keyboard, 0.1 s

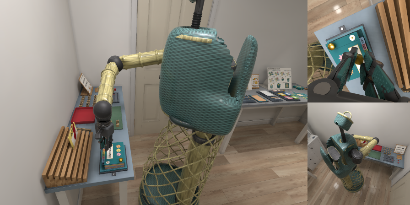R -207 654 637, 0 100 0, -90 0 43, 18. Base. Camera 1596, 4 50 87, 100 -8 0

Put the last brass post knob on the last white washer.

> d4 f6 s11 q1 x18
